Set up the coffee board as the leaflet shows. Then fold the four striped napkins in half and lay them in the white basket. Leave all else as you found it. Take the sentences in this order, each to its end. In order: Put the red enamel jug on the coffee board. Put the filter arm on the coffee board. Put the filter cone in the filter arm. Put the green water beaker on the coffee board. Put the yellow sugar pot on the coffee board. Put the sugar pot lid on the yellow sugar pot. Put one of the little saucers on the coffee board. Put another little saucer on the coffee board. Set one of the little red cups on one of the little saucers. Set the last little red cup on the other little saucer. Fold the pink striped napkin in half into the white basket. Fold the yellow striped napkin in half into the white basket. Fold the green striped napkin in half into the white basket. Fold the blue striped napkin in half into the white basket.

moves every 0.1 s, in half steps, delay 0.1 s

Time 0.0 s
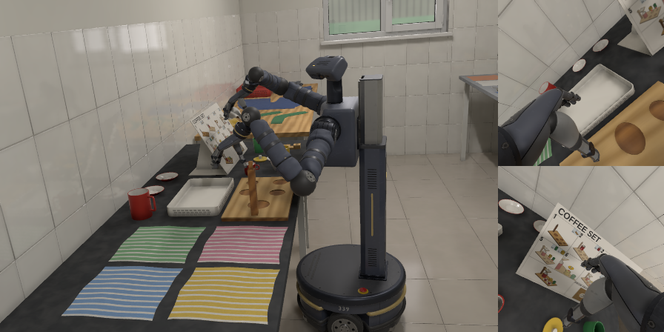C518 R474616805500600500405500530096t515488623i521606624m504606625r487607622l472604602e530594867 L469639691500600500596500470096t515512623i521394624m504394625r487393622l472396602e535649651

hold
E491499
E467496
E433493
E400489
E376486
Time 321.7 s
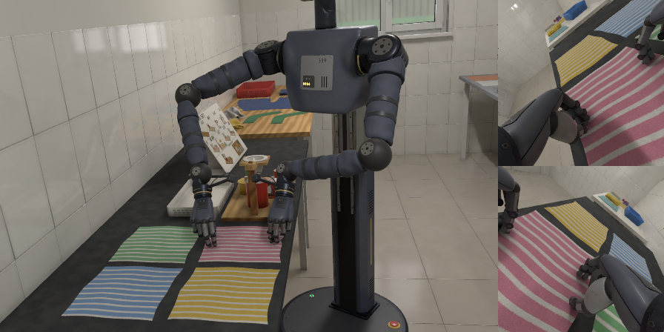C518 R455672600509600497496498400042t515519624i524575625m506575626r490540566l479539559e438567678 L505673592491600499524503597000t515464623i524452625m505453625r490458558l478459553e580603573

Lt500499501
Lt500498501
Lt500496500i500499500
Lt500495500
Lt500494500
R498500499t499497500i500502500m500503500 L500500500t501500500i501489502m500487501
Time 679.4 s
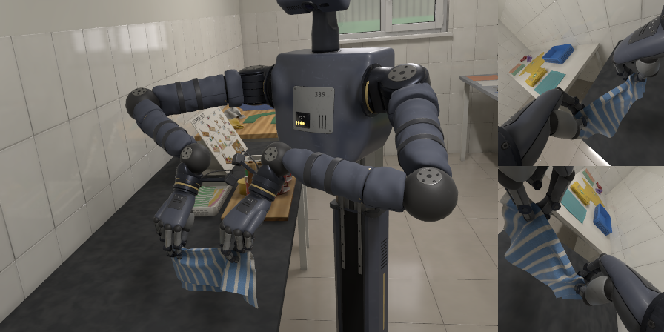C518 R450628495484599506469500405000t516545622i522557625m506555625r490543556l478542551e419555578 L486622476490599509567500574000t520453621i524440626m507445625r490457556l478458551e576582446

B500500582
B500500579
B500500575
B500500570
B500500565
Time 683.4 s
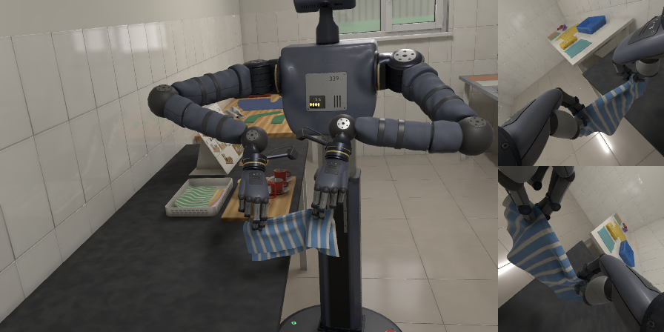C518 R491628529483599499506500400000t516544622i523556625m506556625r490543556l478542551e432555594 L532622524487599505535500594000t520453621i524440626m507445624r490457556l478458551e627582530

L498500501 B500500434
R498500501 B500500430
B500500426
B500500422
B500500420
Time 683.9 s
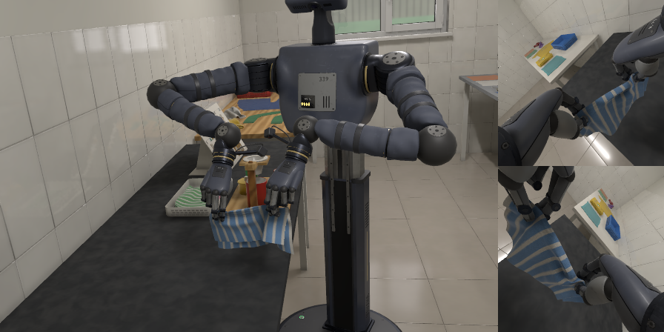C518 R466628549483599503481500402000t516545622i523556625m506556625r490543556l478542551e425555628 L505622535489599508557500582000t520453621i524440626m507445625r490457556l478458551e598582517

B500500418
B500500416
B500500414
B500500413
B500500412
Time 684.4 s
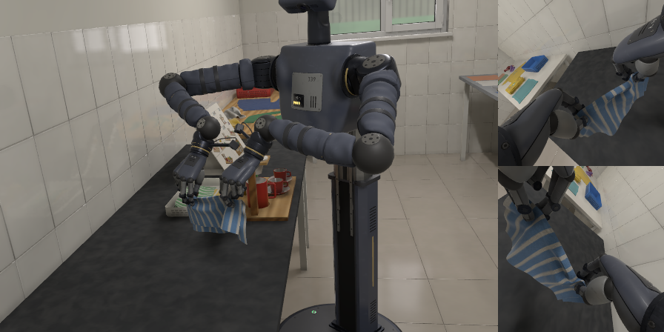C518 R444628582485599508452500412000t516545622i523556625m506555625r490543556l478542551e428555669 L476622557492599511579500561000t519453621i524441626m507444625r490457556l478458551e560582512

B500500412
B500500413
B500500414
Lm498514492 B500500415
B500500416
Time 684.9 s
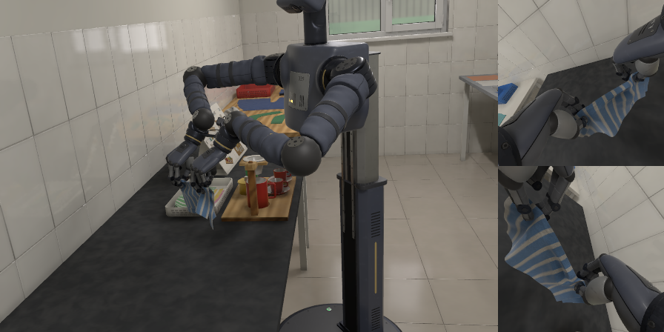C518 R432628622488599512427500432000t516545622i523556625m506555625r490543556l478542551e445555710 L454622588496599513595500532000t518453621i524441626m507444625r490457556l478458551e520582518

B500500418
B500500421
B500500424
B500500428
B500500431
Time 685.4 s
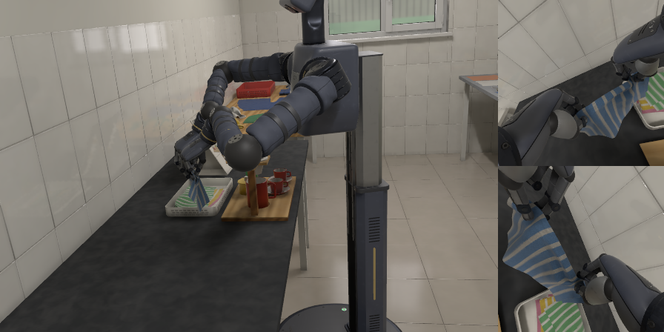C518 R433628661493599515410500457000t516545622i523556625m506555625r490543556l478542551e471555741 L444622621500599514600500503000t518453621i524441626m504444625r490457556l478458551e486582536

Li497518493 B500500435
Lm501510494 B500500440
B500500445
B500500450
Ri497483493 B500500455
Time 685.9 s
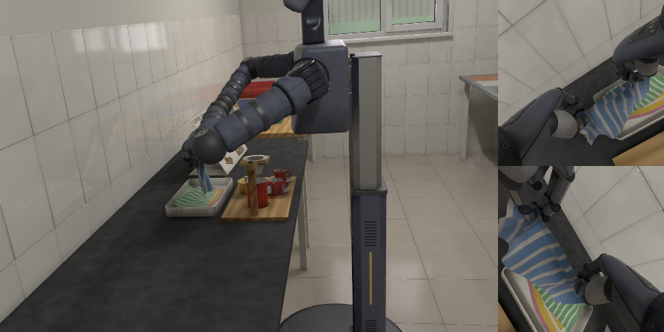C518 R442628690496599517402500479000t517545622i523556625m506555624r490543556l478542551e498555758 L444622649503599514598500479000t520453621i526441626m506449622r490457556l478458551e464582556

R500500498 Lt499479489m499509495 B500500460
Rm499487493 L500500498 B500500466
R500500498 B500500472
B500500478
Rm500487493 B500500484
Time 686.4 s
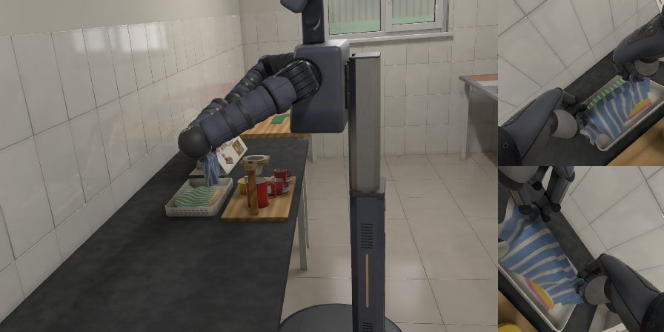C518 R451628707499599517400500494000t516545622i523557626m505554624r490543556l478542551e517555767 L447622666505599513594500465000t520452621i526441626m505450622r490457556l478458551e453582572

R499498496 L499500496t499479489 B500500491
hold
Rt503524487
hold
Lm500508496
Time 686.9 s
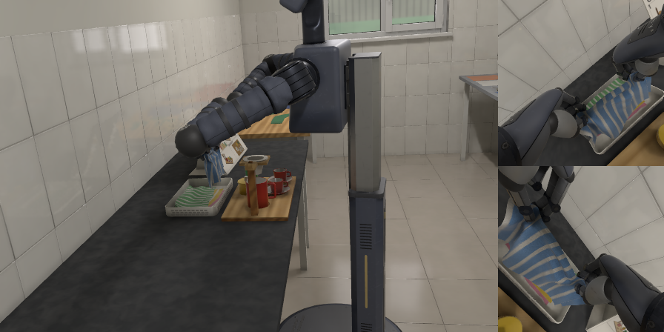C518 R452628709499599517400500496000t516545622i522556625m503554624r490543556l478542551e519555767 L447622668505599513593500463000t520452621i526441626m505450622r490457556l478458551e452582573

L502498501
Li494519492
Lm499509495
hold
Lt499479489i496520492
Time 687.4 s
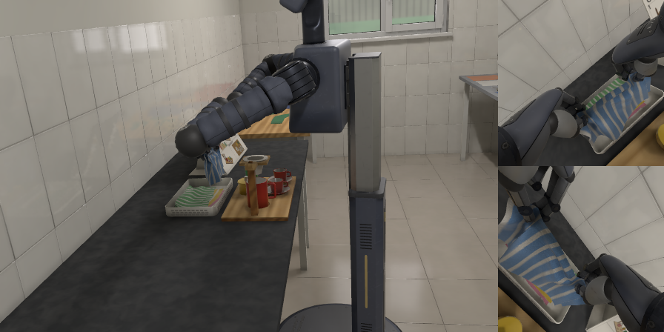C518 R452628709499599517400500496000t516545622i522556625m503553624r490543556l478542551e519555767 L447622668505599513593500463000t520452621i524440626m506450622r490457556l478458551e452582573

hold
hold
hold
hold
hold
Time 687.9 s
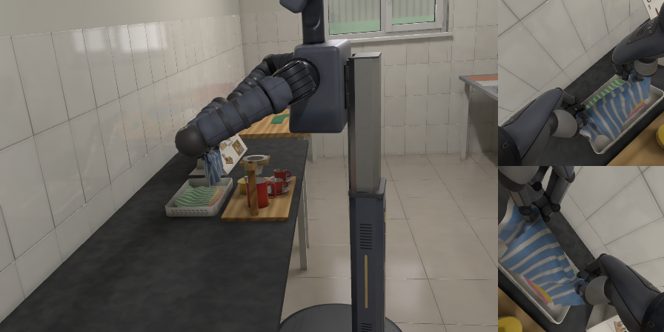C518 R452628709499599517400500496000t516545622i522556625m503553624r490543556l478542551e519555767 L447622668505599513593500463000t520452621i525440626m505451622r490457556l478458551e452582573

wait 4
R504502501 L502500499
R509504502499502498500 L506502500498502499500
R516508504498504494500 L511506503495506497500
R520510505498506492500 L516510504495510495500
R523516506498508492500 L520514505494510493500
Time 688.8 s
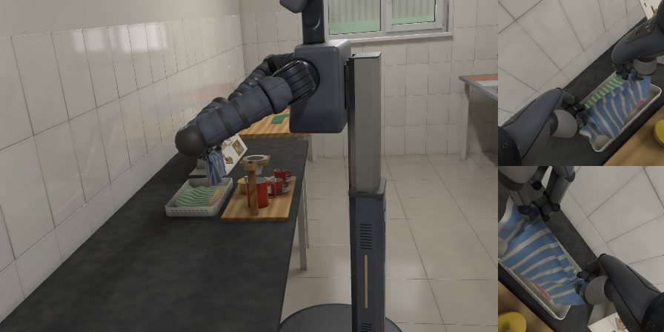C518 R455629709502599516400502498000t516545622i522556625m503553624r490543556l478542551e519556768 L449623669507599511592498460000t520452621i525440626m505451622r490457556l478458551e452582574

R524520505498510492500 L523518506494510493500
R524522505498508492500 L523520506492510494500
R523522506497506490500 L520520505492510494500
R520524505499504490500 L518522503494506493500
R518524503500504492500 L516524504494504493500
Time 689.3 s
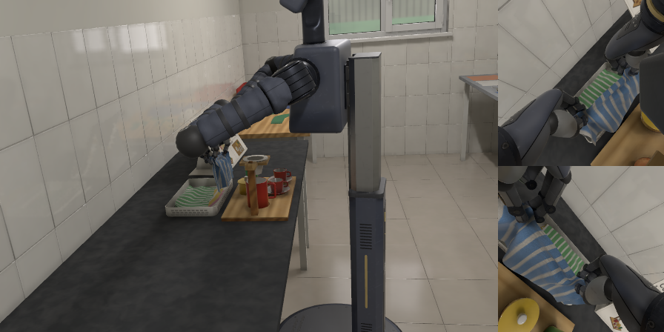C518 R461635711511599513401510505000t516545622i522556625m503553624r490543556l478542551e521558768 L455628670513599503588490453000t520452621i525440626m505451622r490457556l478458551e452583577

R515528502500502492500 L516528504495502495500
R515530502500502492500 L516530504495500495500
R513532501500500492500e495510495 L513532502494500493500
R509532502500500494500e495510495 L509532502
R504534501e491512492 L504532501497500497500
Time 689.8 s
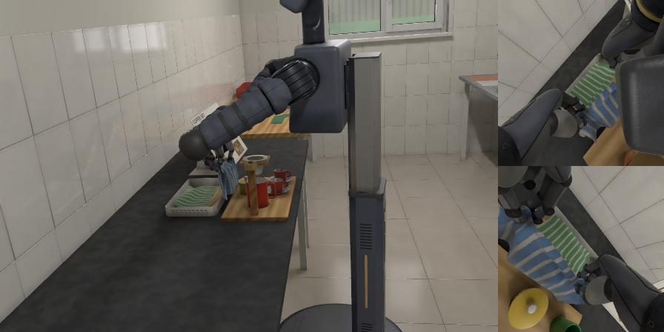C518 R465643711518597513402518506000t516545622i522556625m503553624r490543556l478542551e521561768 L459636670519598498586482453000t520452621i525440626m505451622r490457556l478458551e453587580

R502534499499502496500 L500534500499500496500
R496534501 L498534501499500496500
R492534502499500498500 L494534500
R492532500 L490532501499500498500e502504501
R488528501 L486528502
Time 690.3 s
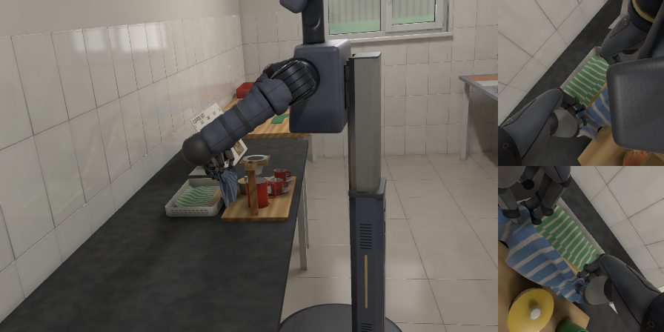C518 R464653711521597513402520507000t515545622i522556625m503553624r490543556l478542551e519566765 L458646671522598496586479453000t520452621i525440626m505451622r490457556l478458551e455591580

R482524503 L480522504
R474520505 L476520503
R470514504 L470516504
R468510505 L466510506
R466506506499500498500 L466506506
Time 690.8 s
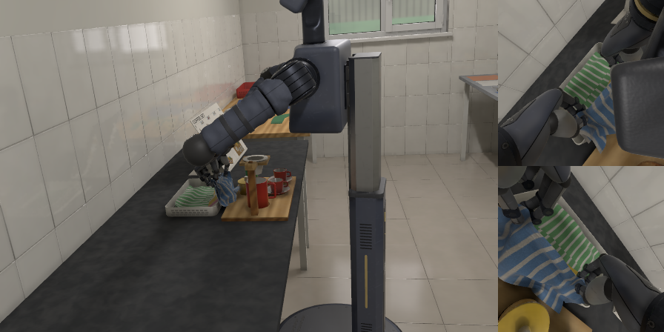C518 R459657712521597513402520507000t515545622i522556625m503553624r490543556l478542551e516568763 L452651672522598496586479453000t520452621i525440626m505451622r490457556l478458551e455591581

R466504506 L466504506
R466502506501500498500e477494484 L466502506499500498500
R466502506e477494484 L466502506497502497500
R466502504499500498500e479498483 L466502506
R466504506499500498500 L466502506499500498500
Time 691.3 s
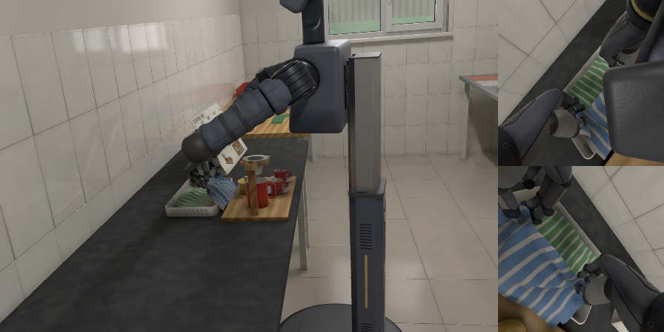C518 R450658714523596513403522507000t515545622i522556625m503553624r490543556l478542551e511568760 L443652673523597495585477452000t520452621i525440626m505451622r490457556l478458551e454590582

R466502506499500498500 L466502506499500498500
R466504506499502496500 L468504505499500496500
R466504506501502496500 L466504506499500496500
R468508505501500496500 L466506506496500495500
R468510505500500494500 L468510505496500495500
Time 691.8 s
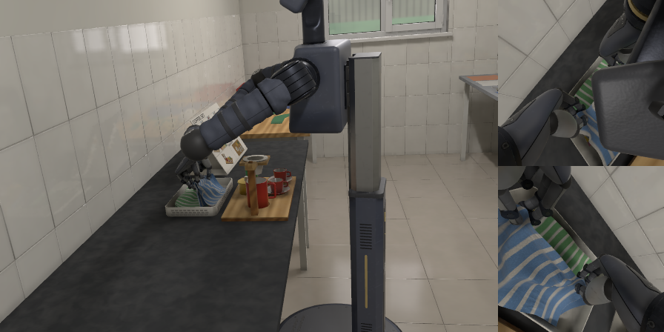C518 R440660715527595512404526507000t515545622i522556625m503553624r490543556l478542551e505569754 L433653675527596493584473453000t520452621i525440626m505451622r490457556l478458551e453588587

R468512505500500494500 L468512505496500495500e495492520
R468512505500500494500 L468512505498500494500e496492522
R470514504500502494500 L470512504498500494500
R474514505 L476516505498500494500
R480512504499500496500 L480514504499500496500
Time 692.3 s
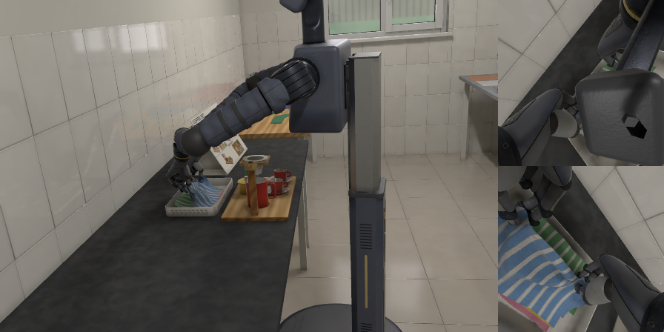C518 R432663717533594512406532508000t515545622i522556625m503553624r490543556l478542551e500572747 L425657676532594491582467453000t520452621i525440626m505451622r490457556l478458551e452587592

R486508502 L486510502501500498500
R492506502499500498500 L492506500
L498504499
hold
R500500500 L500500500
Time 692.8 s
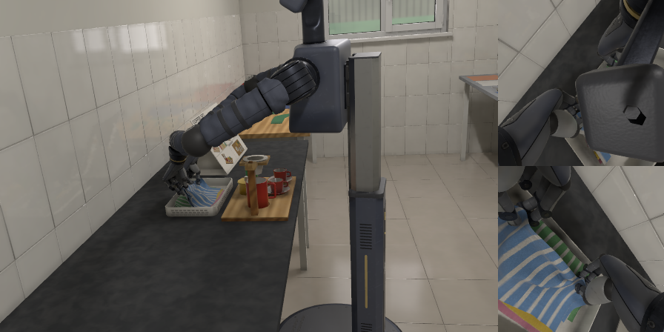C518 R430665717534593512406534508000t515545622i522556625m503553624r490543556l478542551e498573745 L423658676534594492582466453000t520452621i525440626m505451622r490457556l478458551e453588594

hold
hold
hold
hold
R496502501501500498500 L496502499499502496500
R492506502501502496500 L492506500
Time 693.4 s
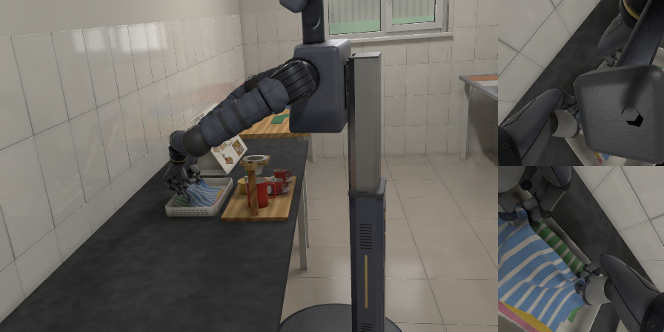C518 R430665717534593512406534508000t515545622i522556625m503553624r490543556l478542551e498573745 L423658676534594492582467453000t520452621i525440626m505451622r490457556l478458551e453588594

R490506503500502494500 L490508501497500497500
R490506503t503523488 L492508500497500497500
R492504502499500498500t502516492i499488495m503491495r500499502l500499501 L494504500t498486493i497516494m500504498r500501502l500501501
Rt501500499i500497498m503499499r500498506l501498503 L496502499499500498500t496502500i498507497m501496501r500501504l501501502
R498500501t499489502i501504500m502506501l501498507 Lt495514503i499500499m501489503r500503507l501502507
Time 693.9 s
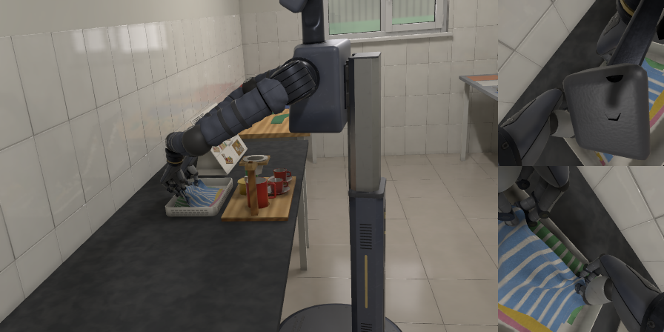C518 R428666718538592511408537509000t516545622i524556625m505554624r490542557l478541552e496575741 L421660676536593489580463453000t520452621i525440626m506451622r490458557l478459552e453588597

Rt498488503i500504500m501506501l500499504 L498500501t494515504i498501499r500502507
R498500501t498484503i500508501m501510501r500500502 Lt494520503i499495499m500485503r500501505
Rt499492501m501506500r500500502l500500502 L498500501t498510501i500495500m500493501l500500502
R498500499i500503500m500503500r500500502 Lt500504500m500497500r500500502
Rr500500502 Lt501499500
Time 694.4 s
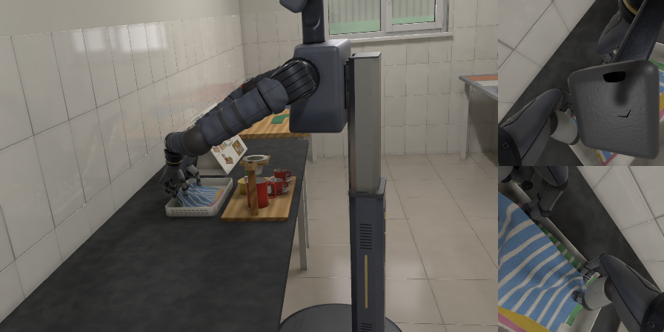C518 R428666718538592511408537509019t515529625i524563626m506562625r490541563l478540557e496575741 L421660676537592489580462453020t514471625i523437625m506435626r490460565l479460558e453588597

Rt500501500m500502501r500500502l501500501 Lm500501500l500501501
Rt500498500i500503500m500506501 Lt500502500i500497500m500498500
L498500501
R498502501t500497500i500503500m500508501l500500501 Lt500503500i500497500m500497500
R496502501t501496500i500503500m500509501 L496502501t500503500i500497500m500497500
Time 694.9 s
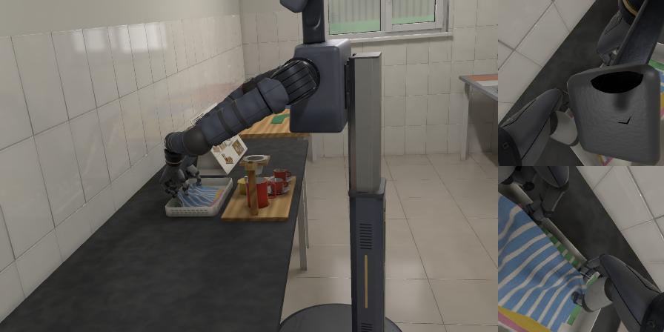C518 R427666718538592511407537509024t514527624i524567625m506565625r490541565l479539559e496575740 L421660676537592489580463453025t515473625i524433625m506433625r490460566l478461560e453588597

R496502501m500509501
Rm500508500
Rm500507500 Lm500499500
hold
hold
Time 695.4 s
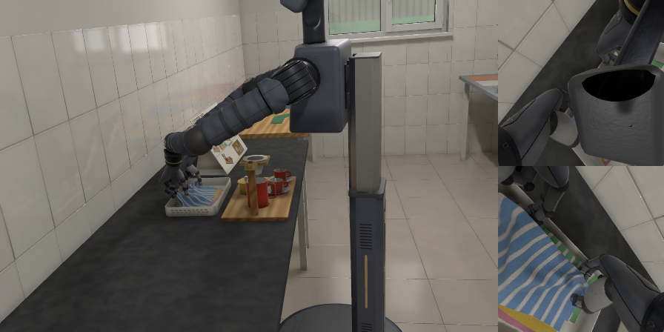C518 R427666718537592511407536509031t515524624i524569625m506571625r490541566l479539560e496575740 L420660676537592489580463453029t514475625i524431625m506431625r490460566l478461560e453588598

hold
Rm501504501
L498500501
Rm501503501 L496500499
R498502501
Rm500502501
hold
Rm500502500
R498500501m500501500 L498498501
R498494501 L498494501
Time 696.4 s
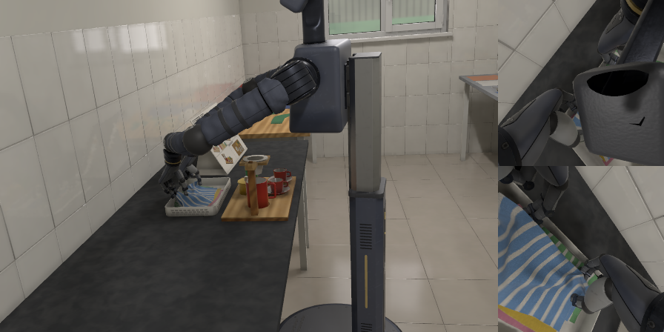C518 R427666718537592511407536509031t515524624i524569625m506571626r490541566l479539560e496575740 L420660676537592489580463453029t514475625i524431625m506430626r490460566l478461560e453588598

R494486502t500499500i500501500m500502500 L496488501t501501500i500499500m500499500
R492478502m500501500 L492482500
R490476503t500498500i500503500e494482500 L489476499t500503500i500498500m500498500
R490476503i500502500 L489476499i500498500
R490476503t500498500i500502500m500501500 L490478501501500502500t500503500i500497500m500498500
